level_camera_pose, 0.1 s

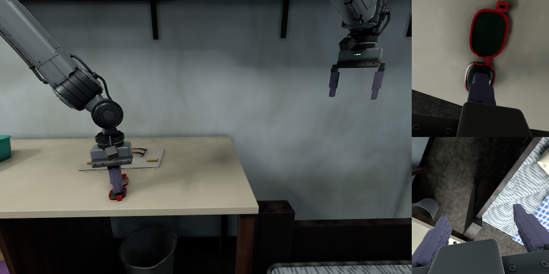R 433 62 629, 0 100 0, 70 0 -71, 94. L -251 300 518, 0 100 0, 97 0 25, 0. Base. Camera 323, 0 29 96, 100 1 0
R608515407500600500570500429094 L437575380500600500597500525000 B500500500

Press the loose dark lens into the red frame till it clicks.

L436569383495600499598505517032
